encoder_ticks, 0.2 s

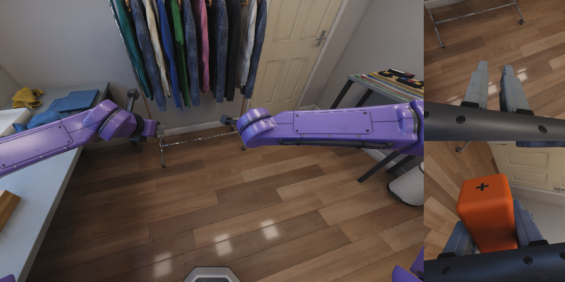R joints 134 36 60 120 -89 -95 -148, 559 -156 266, 79 -26 -56, 58 -1 82, 46. L joints 120 65 74 123 54 71 30, 554 195 243, 68 -19 -71, -26 -96 0, 20. Torso joints 687. Base. Head 0 45. Camera 134 0 605, 71 0 -71, 0 -100 0
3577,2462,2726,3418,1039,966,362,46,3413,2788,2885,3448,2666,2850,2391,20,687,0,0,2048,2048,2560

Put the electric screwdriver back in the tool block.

3582,2463,2727,3424,1042,962,365,36,3416,2792,2885,3454,2664,2853,2392,20,687,9,0,2049,2048,2560
